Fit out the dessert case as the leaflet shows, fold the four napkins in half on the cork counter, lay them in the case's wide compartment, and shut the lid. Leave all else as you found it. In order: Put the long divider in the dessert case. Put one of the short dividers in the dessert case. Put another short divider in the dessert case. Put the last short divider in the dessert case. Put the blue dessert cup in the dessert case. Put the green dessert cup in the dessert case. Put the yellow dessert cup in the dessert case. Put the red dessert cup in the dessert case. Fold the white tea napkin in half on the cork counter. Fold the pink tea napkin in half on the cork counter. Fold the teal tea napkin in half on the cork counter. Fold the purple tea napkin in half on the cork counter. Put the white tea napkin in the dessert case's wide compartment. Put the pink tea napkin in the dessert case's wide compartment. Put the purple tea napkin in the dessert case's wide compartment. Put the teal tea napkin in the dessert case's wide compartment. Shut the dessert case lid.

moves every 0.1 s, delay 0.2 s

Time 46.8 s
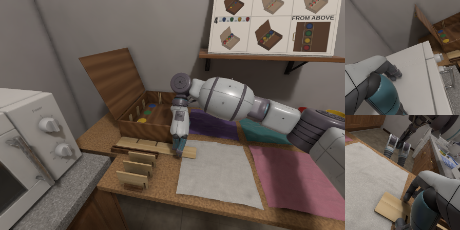C532 R507603351500600500479500402030t523523639i523593641m508554589e604563327 L378530287500600500521500402119t521514652i530370654m506370654e333539180 E488531

Rt500498501i500500499
R500500500499500500500t500502499i500498499
R500500501498500500500t500502500i500497498
R501500502496500501500t500500499i500501499
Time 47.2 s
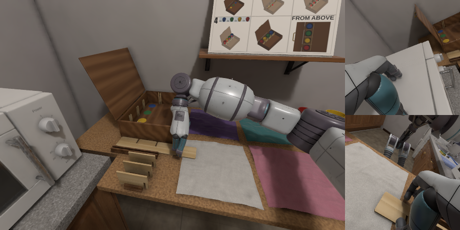C532 R507603351500600500479500402030t524523636i524593638m508554593e604563327 L378530287500600500521500402119t521514652i530370654m506370654e333539180 E488531

R501501504494500502500t500499500i500501500
R502501505493500502500t501504499i501496499m500500498
R502502504492500502500t501509498i501491497m500499496e497498502
R502501504492500502500t500499499i500499499m500500499e498494502
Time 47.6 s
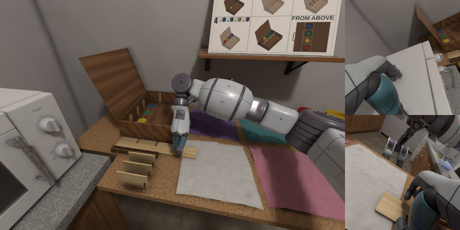C532 R507603352499600493479493403029t524524634i524592636m508554592e603564328 L378530287500600500521500402119t521514652i530370654m506370654e333539180 E488531

R502501504493500502500t500499499i500502500m500500502e497492503
R501500504494500501500t500496500i499505501
R501501503496500501500
hold
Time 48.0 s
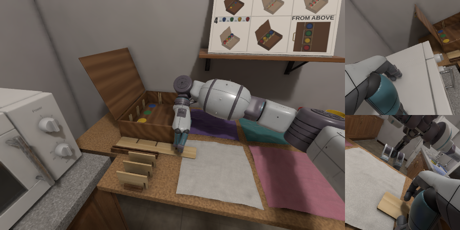C532 R508603353496599484479483404024t524527633i525589634m508554591e602562328 L378530287500600500521500402119t521514652i530370654m506370654e333539180 E488531

R501500500499500500500
hold
hold
hold
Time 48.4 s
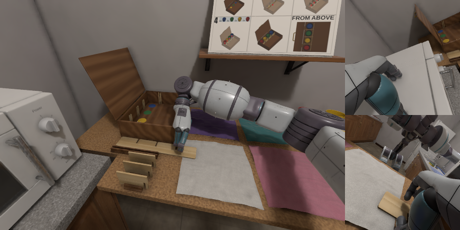C532 R508603354495598480479479404026t524526633i525591635m508554592e601562329 L378530287500600500521500402119t521514652i530370654m506370654e333539180 E488531

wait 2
R499501500
R498502500
R498504501
R498505501
R498504500500499500500
